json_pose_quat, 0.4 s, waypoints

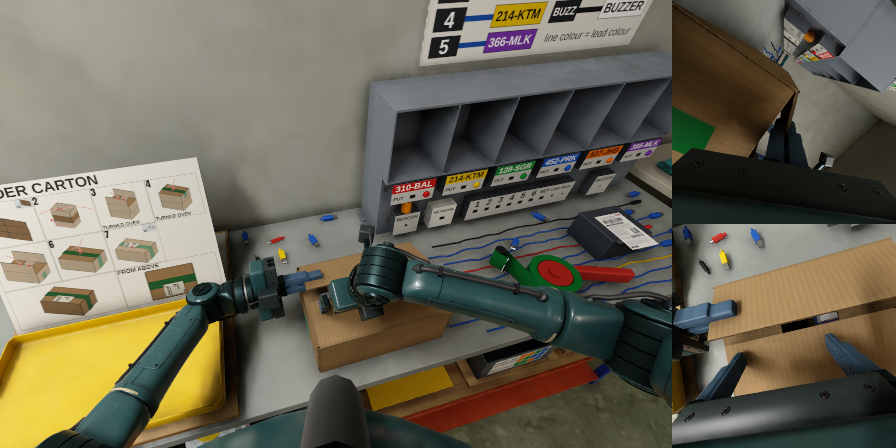R 459 -36 123, 40 11 -91, 27 -96 0, 110. L 508 39 125, 27 -96 0, 34 10 94, 3. Base. Head 0 44. Camera 111 0 657, 72 0 -70, 0 -100 0
{"right": {"position": [0.459, -0.036, 0.123], "rotation": [0.029, -0.968, -0.133, -0.212], "gripper": 0.110}, "left": {"position": [0.508, 0.039, 0.125], "rotation": [0.707, 0.671, 0.221, -0.031], "gripper": 0.003}, "base": [0.000, 0.000, 0.000], "head": [-0.001, 0.769]}

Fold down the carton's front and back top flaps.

{"right": {"position": [0.455, -0.038, 0.138], "rotation": [0.026, -0.968, -0.131, -0.213]}, "left": {"position": [0.512, 0.038, 0.137], "rotation": [0.699, 0.644, 0.290, -0.116], "gripper": 0.000}}
